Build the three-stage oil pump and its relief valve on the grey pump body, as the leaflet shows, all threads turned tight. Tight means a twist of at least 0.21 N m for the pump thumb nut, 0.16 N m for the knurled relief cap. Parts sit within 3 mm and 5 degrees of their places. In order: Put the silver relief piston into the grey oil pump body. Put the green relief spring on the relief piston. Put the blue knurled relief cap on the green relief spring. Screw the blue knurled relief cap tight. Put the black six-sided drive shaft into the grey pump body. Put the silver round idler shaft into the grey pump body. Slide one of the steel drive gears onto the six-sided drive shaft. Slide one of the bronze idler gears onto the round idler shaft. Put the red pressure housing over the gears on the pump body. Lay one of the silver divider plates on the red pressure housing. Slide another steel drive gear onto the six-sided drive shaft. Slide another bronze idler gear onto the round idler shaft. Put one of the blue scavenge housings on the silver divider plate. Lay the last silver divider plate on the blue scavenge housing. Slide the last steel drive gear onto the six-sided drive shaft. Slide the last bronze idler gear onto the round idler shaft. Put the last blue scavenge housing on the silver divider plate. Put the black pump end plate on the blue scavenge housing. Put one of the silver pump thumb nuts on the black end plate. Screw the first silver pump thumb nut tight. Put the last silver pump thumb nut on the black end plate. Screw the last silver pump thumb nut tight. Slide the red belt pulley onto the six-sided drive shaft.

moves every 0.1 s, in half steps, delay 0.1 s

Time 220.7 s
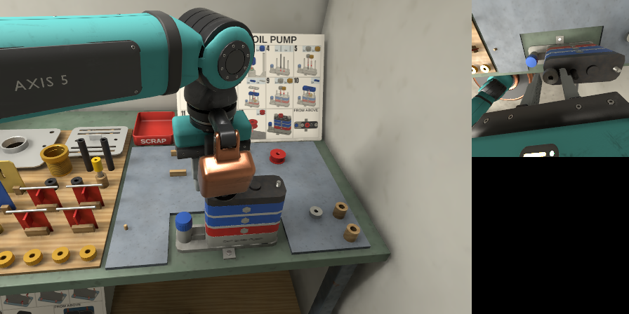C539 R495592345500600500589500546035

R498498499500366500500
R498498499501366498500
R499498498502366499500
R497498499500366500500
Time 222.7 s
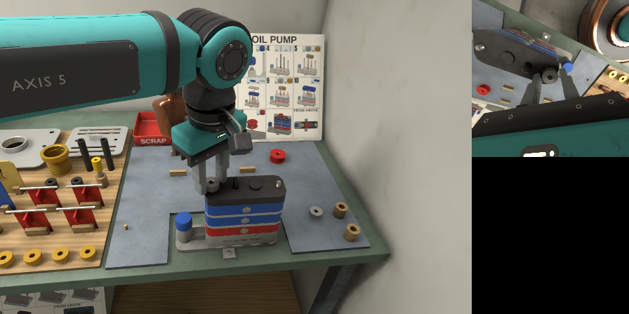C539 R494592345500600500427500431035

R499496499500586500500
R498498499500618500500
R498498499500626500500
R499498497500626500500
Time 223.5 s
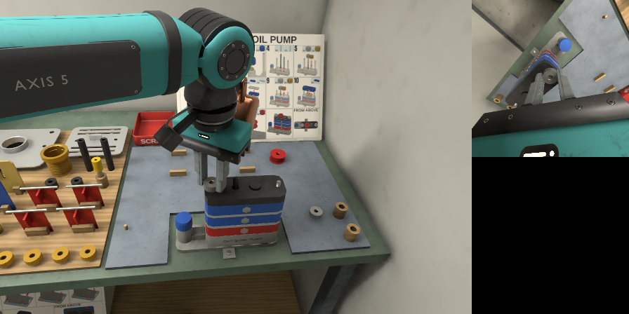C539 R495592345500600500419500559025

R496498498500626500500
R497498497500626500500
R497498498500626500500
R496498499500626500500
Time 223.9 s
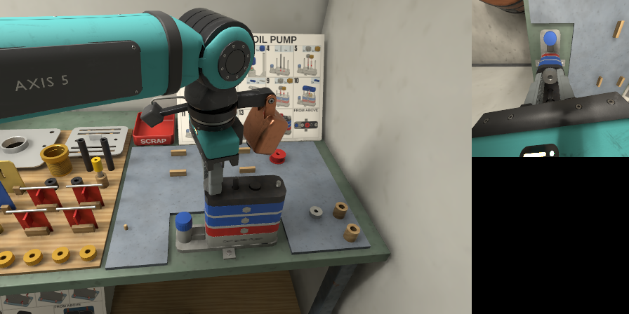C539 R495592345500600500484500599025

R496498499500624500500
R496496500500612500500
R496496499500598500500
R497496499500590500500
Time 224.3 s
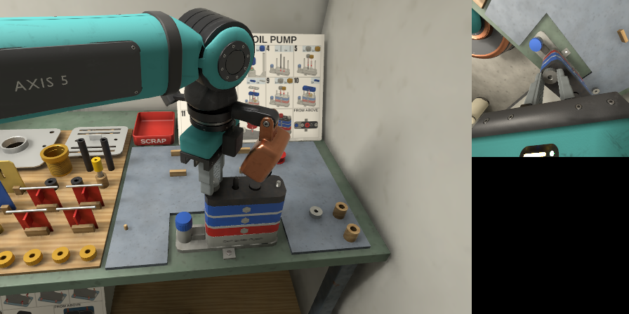C539 R495592345500600500552500586025

R497496499500584500500
R497496500500566500500
R499498499500488500500
hold
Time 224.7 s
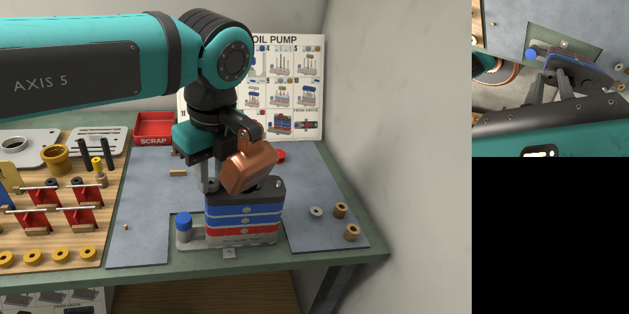C539 R495592345500600500577500563025

hold
hold
hold
R497498500500526500500
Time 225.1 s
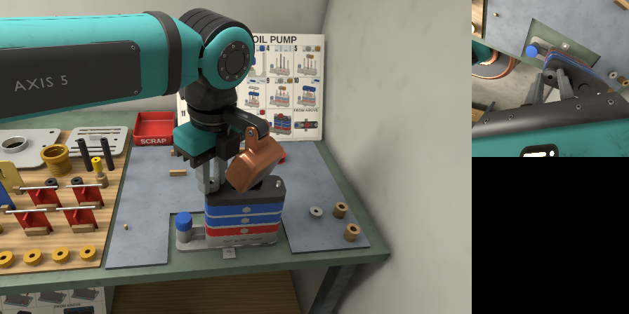C539 R495592345500600500569500572025

R497498500500552500500
R499498499500552500500
hold
hold
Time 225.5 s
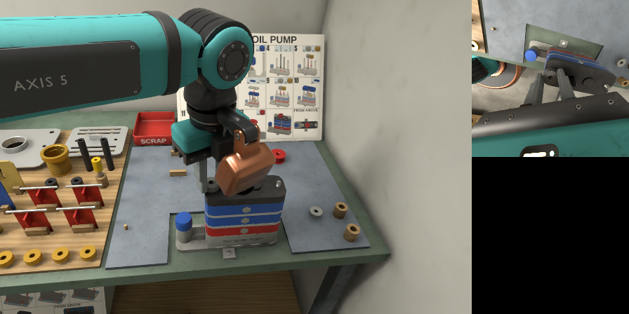C539 R495592345500600500584500554026

hold
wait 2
R498498499500502500511
hold
hold
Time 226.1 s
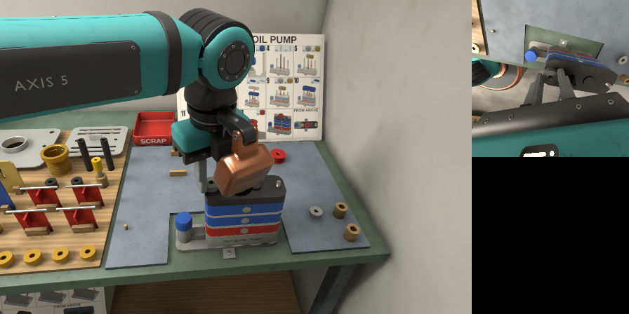C539 R495592345500600500585500553037

hold
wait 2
R500480500
R500464504500494500500
R503458521501476498500
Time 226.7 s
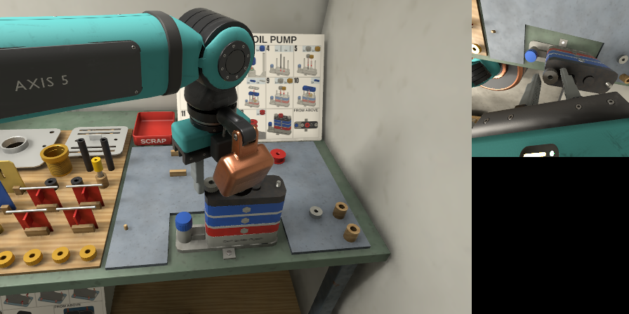C539 R495589345500600500584500554037

R509468539500456500500
R519490557500430500500
R530508568500412500500
R538522570500400500500
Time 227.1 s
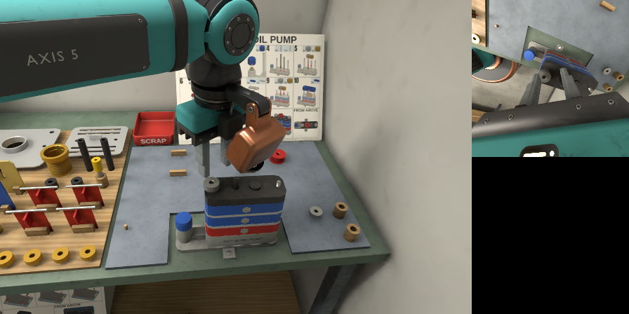C539 R497586352500600500565500576037

R546530563500398500500
R553536551500396500500
R562538543502396499503
R572536532502394500500
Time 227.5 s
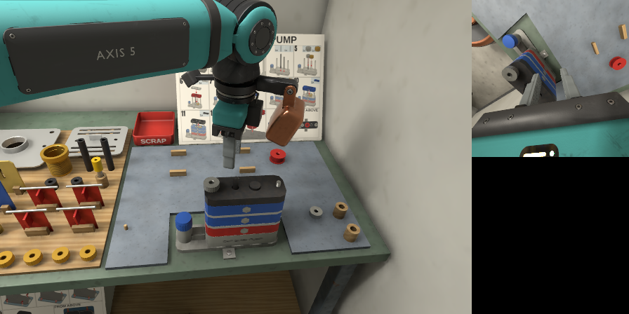C539 R506592363500600499507501600039

R578536521502396500500
R587536511500396500500
R593538501501396498500
R602538492501394498500
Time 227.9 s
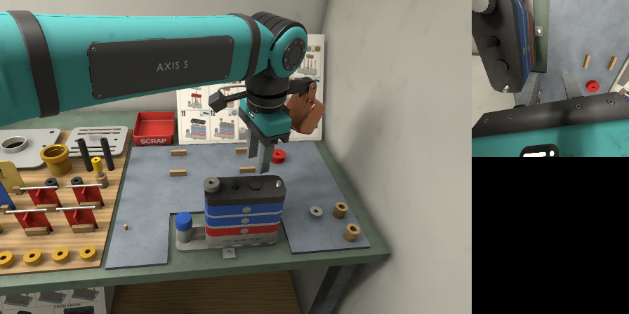C539 R520599367500600499445500584040

R607540479501396498500
R607542475500404500500
R600546470500414500500
R584548472500432500500
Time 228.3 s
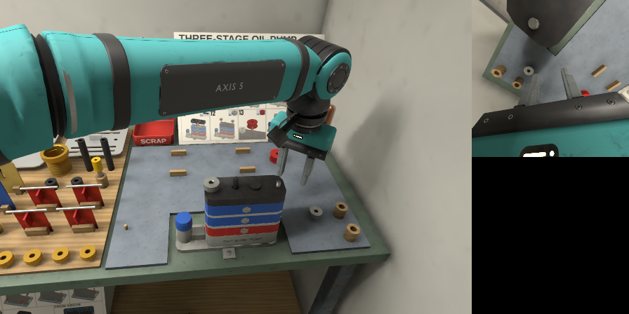C539 R542607363500600500405500530040

R564548476500448500500
R538542484500468498500
R517536492500484498500
R504520496
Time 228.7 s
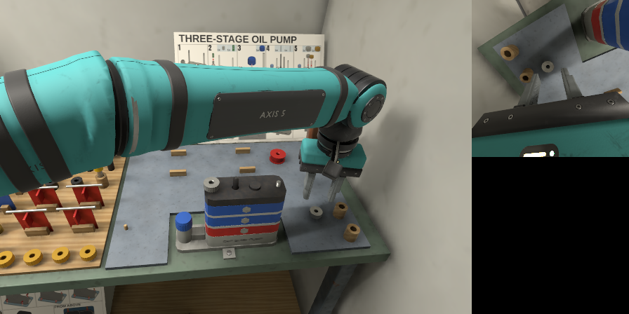C539 R551616360500600500400500506040

hold
hold
hold
R498506500500490500500
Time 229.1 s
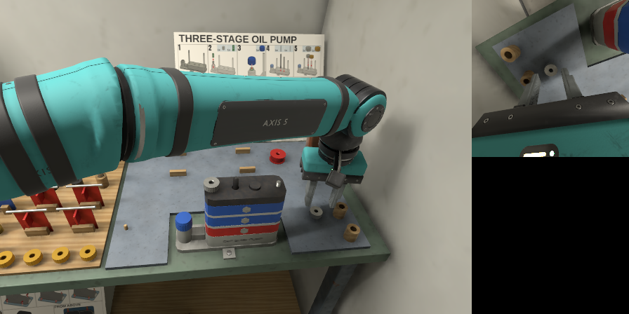C539 R551617360500600500400500505040

R498514502500480500500
R498528502500472500500
R496536502500472500500
R496538500
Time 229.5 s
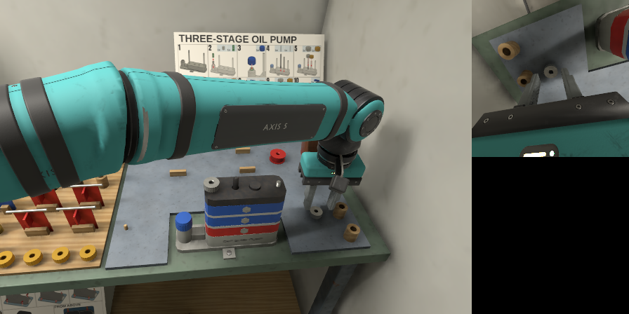C539 R551621360500600500400500491040

R496532500500492500500
hold
R498506500
hold
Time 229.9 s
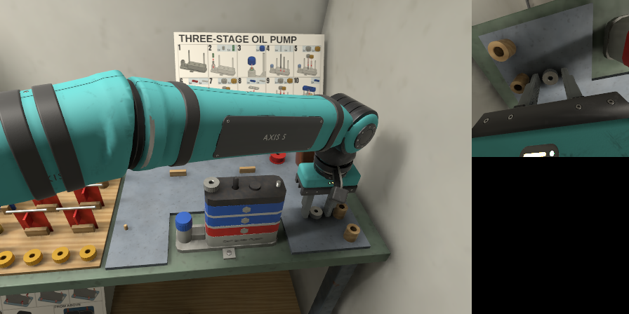C539 R551626360500600500401500488040

R498498500500500500478
hold
hold
hold
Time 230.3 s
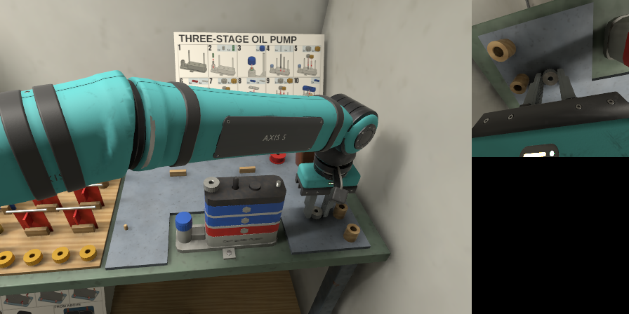C539 R551626360500600500401500488027

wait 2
R498476500500498500500
R496450498500494500500
R489412495500482500500
R479388491500464500500
R466382486500440500500
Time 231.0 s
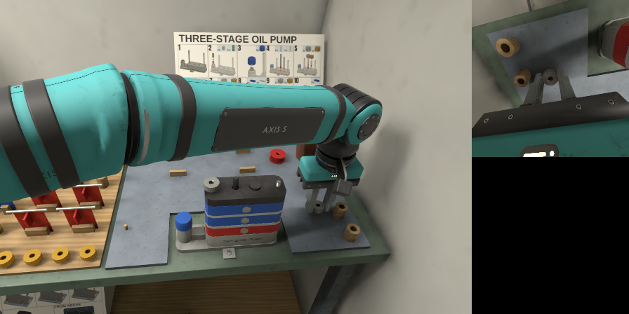C539 R550616360500600500402500481027

R455392481500420500500
R447410476500404500500
R444424474500396500500
R441436473500392500500
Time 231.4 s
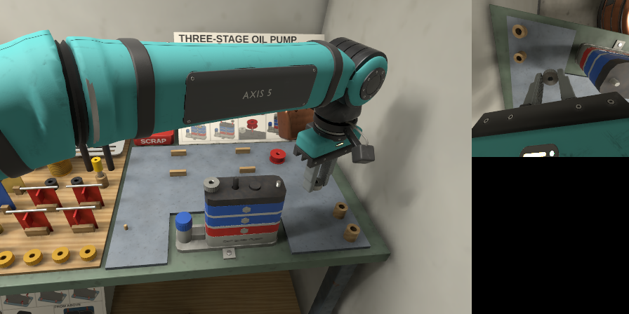C539 R542598356500600500423500436027

R439444473500390500500
R439450473498390501500
R441456475498392501500
R448468478498404501500
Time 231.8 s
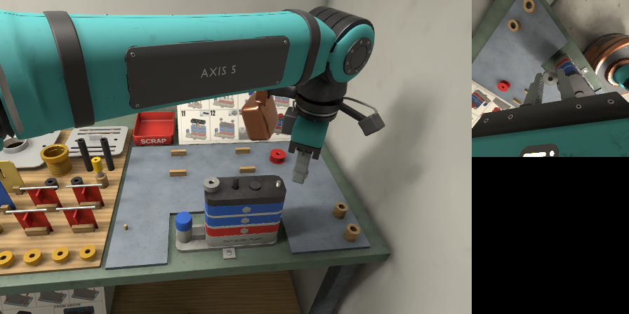C539 R532589352500600500481500402027

R456482481500420500500
R470500487500446500500
R481514493500468500500
hold
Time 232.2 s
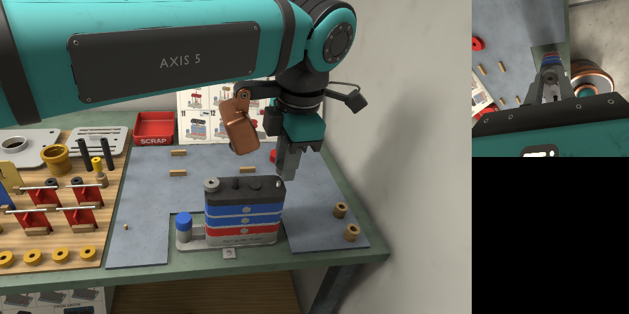C539 R525587349500600500526500403027

hold
R497498497
hold
hold
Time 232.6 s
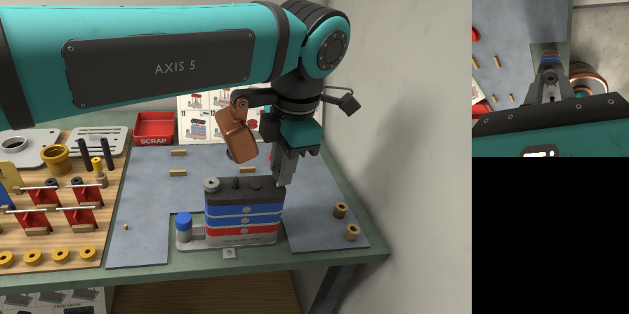C539 R524588348500600500529500404027

R498506499
R498512499
R498516499
R498514499
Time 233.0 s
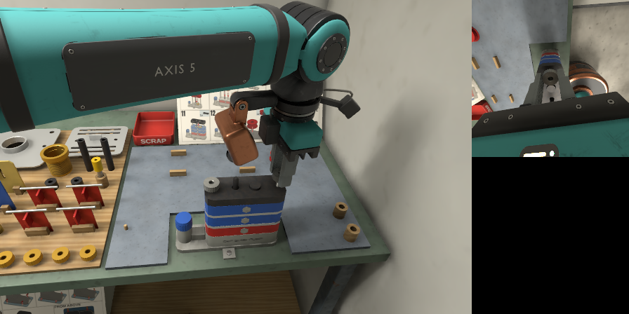C539 R524590348500600500529500404027

hold
hold
hold
R498500499500544500500
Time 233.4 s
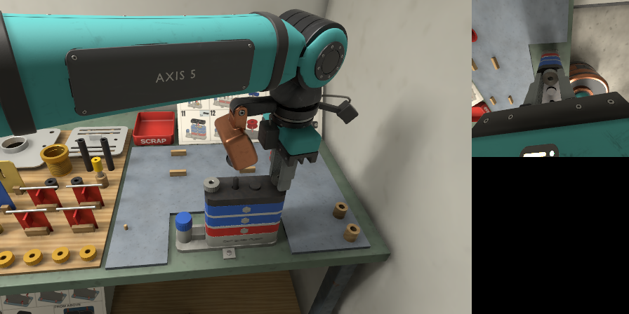C539 R524591348500600500529500404027

R498500499500588500500
R498500500500620500500
R498500500500628500500
R498500500500630500500
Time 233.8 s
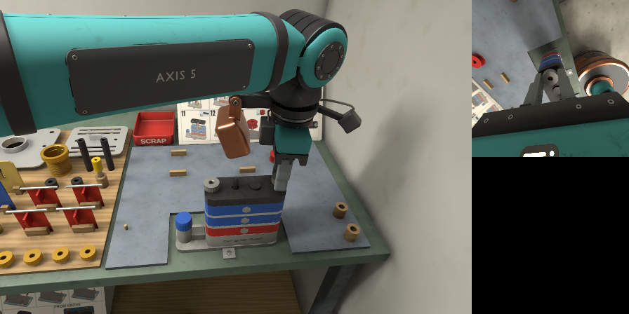C539 R524591348500600500478500402027

R498500501500630500500
R497500499500630500500
R499500498500630500500
R498500499500630500500
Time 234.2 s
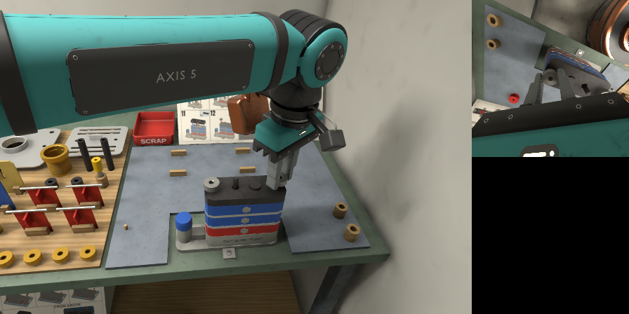C539 R524591348500600500415500447027

R498498499500630500500
R498498499500630500500
R498498500500632500500
R498498500500630500500
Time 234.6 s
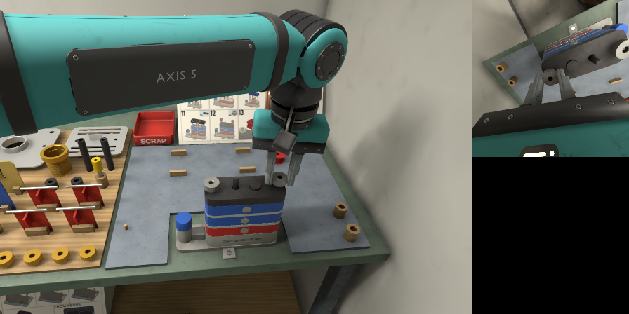C539 R524591348500600500403500525027

R498498501500630500500
R497498499500628500500
R499498499500630500500
R498498499500630500500
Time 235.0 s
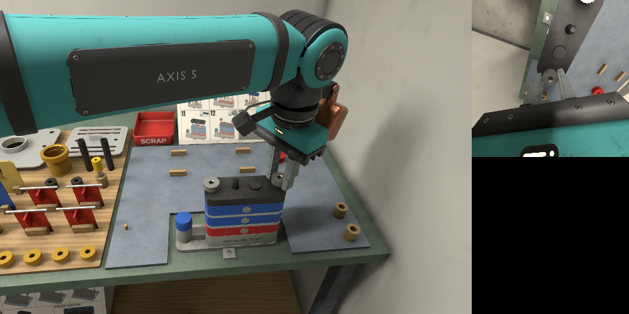C539 R524591348500600500460500591027

R498498499500630500500
R498498500500628500500
R498498500500628500500
R498498500500628500500
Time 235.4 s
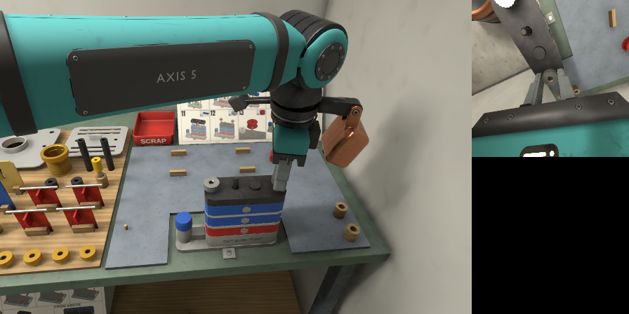C539 R524591348500600500528500596027

R498498501500630500500
R497498499500630500500
R497498500500630500500
R498498499500628500500
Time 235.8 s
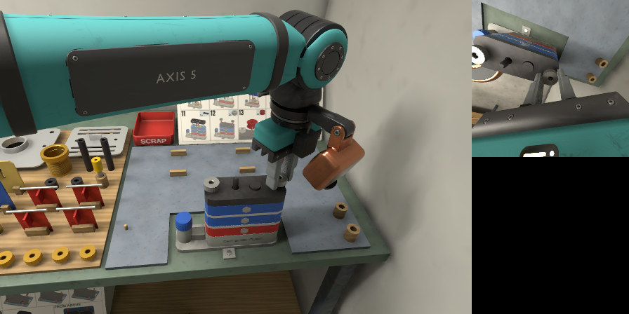C539 R524592348500600500593500537027

R498498499500628500500
R498498500500628500500
R498498500500630500500
R498498500500612500500
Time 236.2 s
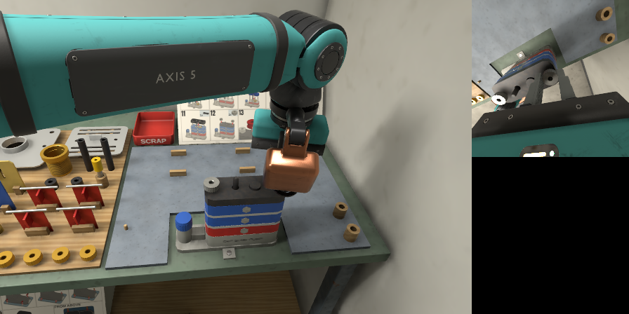C539 R524592348500600500595500469027

R498498501500576500500
R497498499500518500510
R497498500500452500508
R499498498500400500500
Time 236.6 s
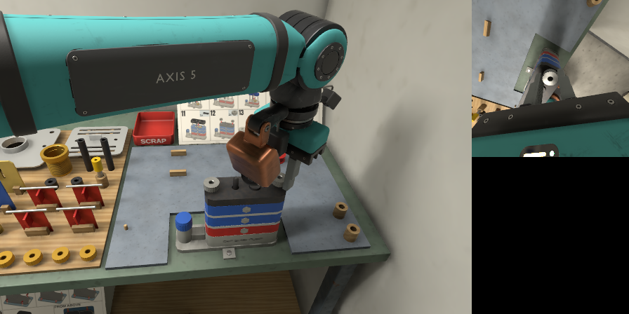C539 R524592349500600500577500436036

R499496498500374500500
R499496498500368500500
R498498500500368500500
R498498500500368498500
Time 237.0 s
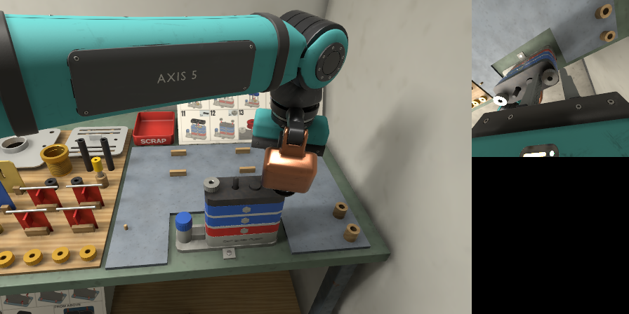C539 R524592348500600500599500516035

R498498500500368498500
R496496499501368498500
R498498499500368500500
R497498500500368500500
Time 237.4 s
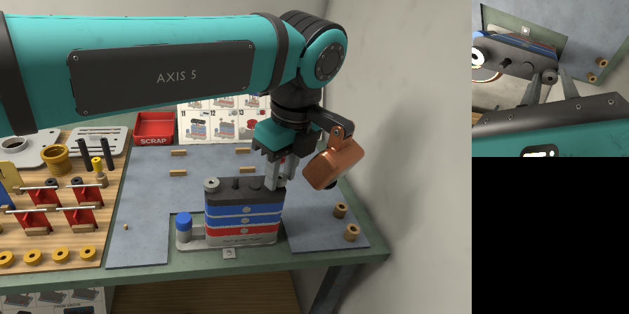C539 R524592349500600500564500577035

R497498499500368500500
R497496499500368500500
R498496498500368500500
R498498500500370500500
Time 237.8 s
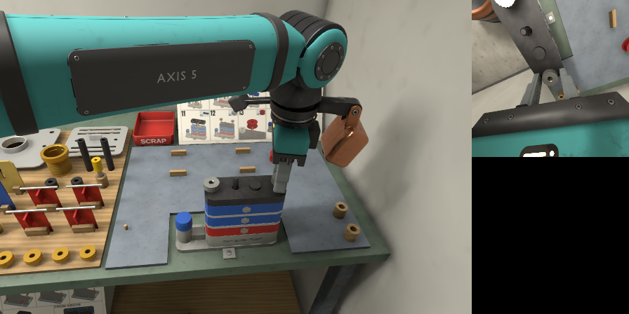C539 R524592349500600500487500599035

R498498500502370500500
R498498499502368501500
R498498499501368498500
R499498499501368499500
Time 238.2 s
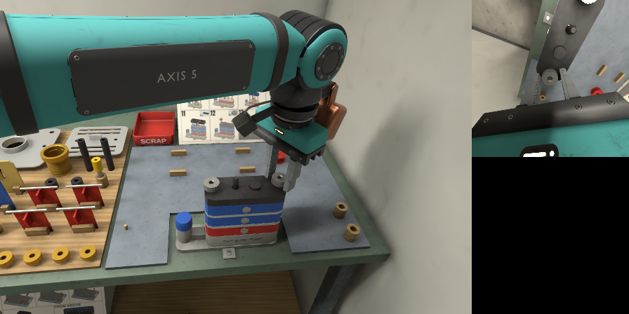C539 R524592349500600500419500559035

R497496499500368500500
R497498499500368500500
R498498500500368500500
R498498498500368500500
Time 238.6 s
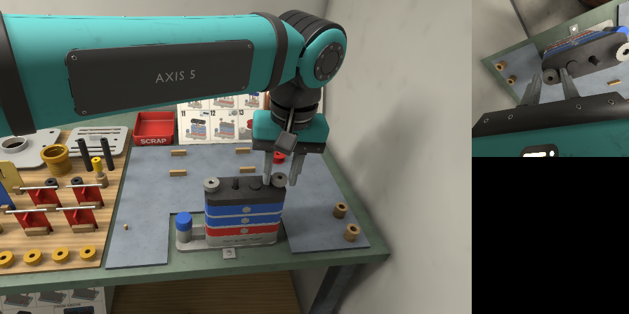C539 R524592349500600500402500481035

R499496498500368500500
R498498499500368500500
R497498500500368500500
R497498500497368500500
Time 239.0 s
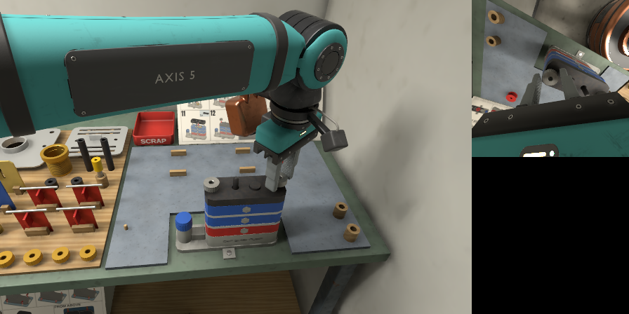C539 R524592349500600501456501410035

R497498499497370499500
R498498501500372500500
R498498500500406500500
R500498500500448500500
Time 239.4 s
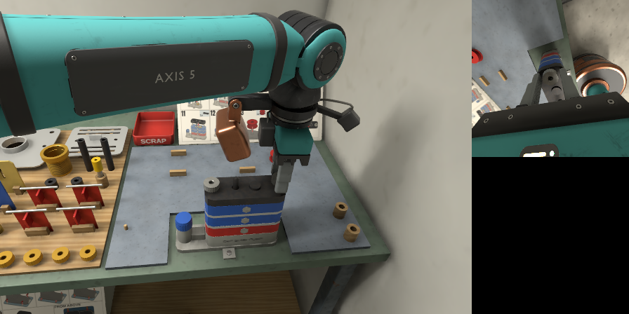C539 R524592349500600500523500403035

hold
R498496499
hold
hold
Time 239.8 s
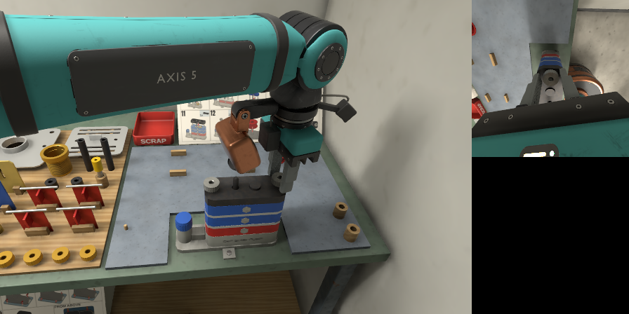C539 R524592349500600500537500407035

hold
R498498499500546500483
R498498499500590500500
R498498499500622500500
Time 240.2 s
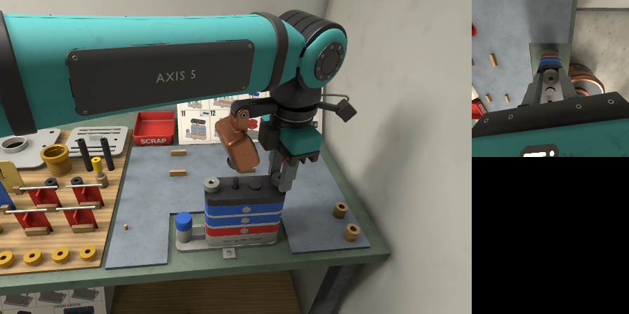C539 R524592348500600500523500403026

R498498500500630500500
R498498500500632500500
R498498501500632500500
R497498499500630500500
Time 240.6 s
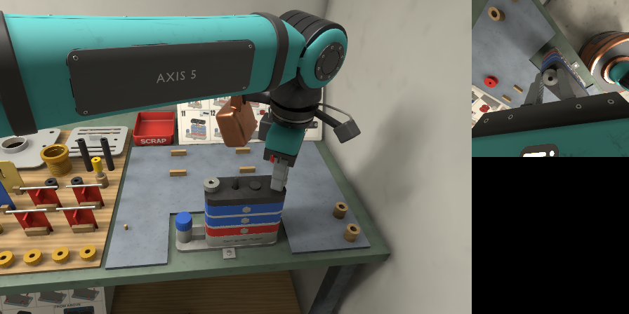C539 R524592348500600500446500416025

R497498500500630500500
R497498500500630500500
R497498501500630500500
R498498499500632500500
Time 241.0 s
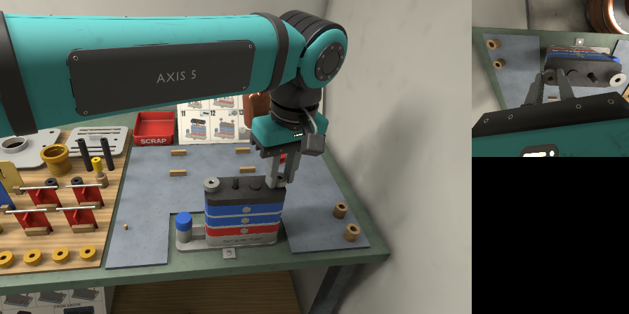C539 R524592348500600500402500480025

R498498500500632500500
R498498500500632500500
R498498501500630500500
R498498501500630500500
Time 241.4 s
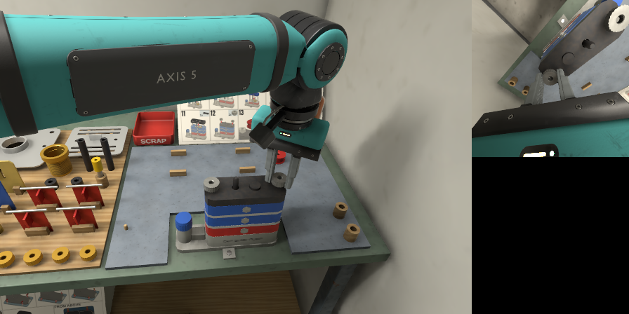C539 R524592348500600500425500566025

R498498501500630500500
R500498500500630500500
R498498499500630500500
R498498500500630500500
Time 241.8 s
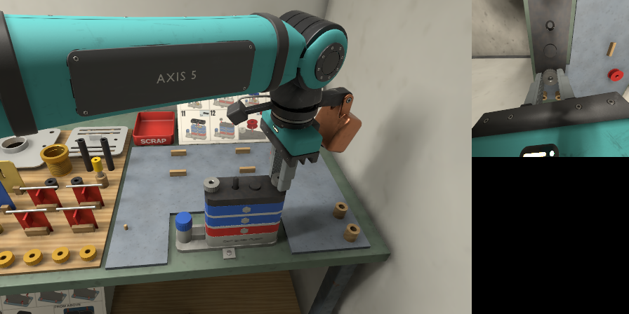C539 R524592348500600500485500599025

R498496500500632500500
R498496500500632500500
R498496501500632500500
R499496498500630500500
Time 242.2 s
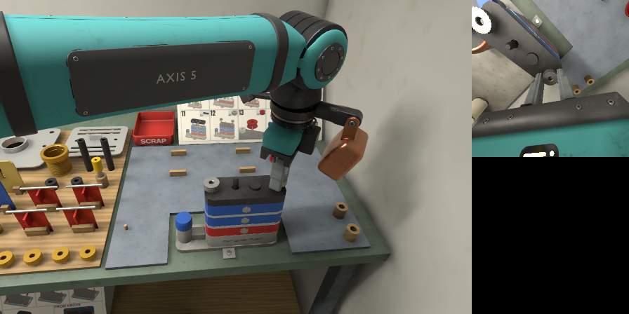C539 R524592349500600500562500578025

R499496499500630500500
R498496499500630500500
R498496499500630500500
R498496500500630500500
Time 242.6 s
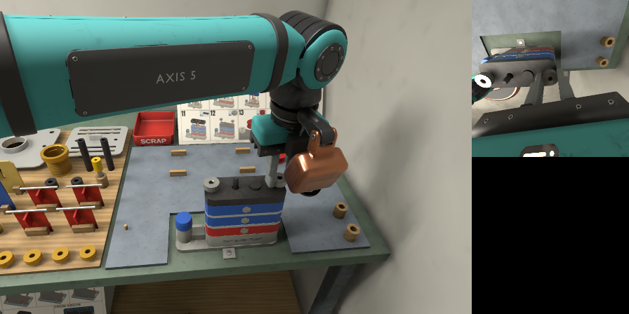C539 R524592349500600500600500499025

R498496500500630500500
R498496498500614500500
R497496499500576500500
R497496499500520500510
